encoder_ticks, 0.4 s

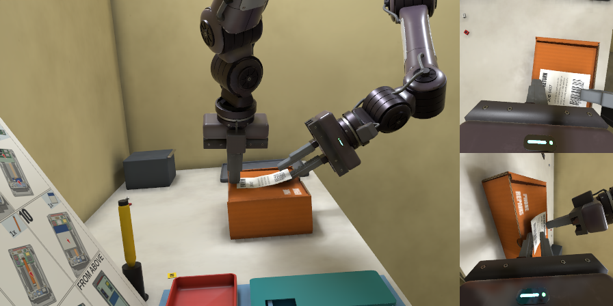R joints -14 34 -68 90 61 -11 -55, 330 -164 83, 88 0 -47, 47 0 88, 14. L joints 61 -7 -113 56 -36 -9 62, 428 -167 80, 9 -38 -92, -100 -4 -8, 0. Torso joints 943. Base. Camera 417 639 278, 2 -98 -19, -100 0 -8
1883,2440,1271,3076,2739,1920,1419,14,2740,1972,758,2690,1644,1951,2752,0,943,0,0,2048

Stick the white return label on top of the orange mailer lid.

1843,2440,1253,3080,2793,1970,1407,14,2738,1970,756,2686,1646,1951,2750,0,942,0,0,2048
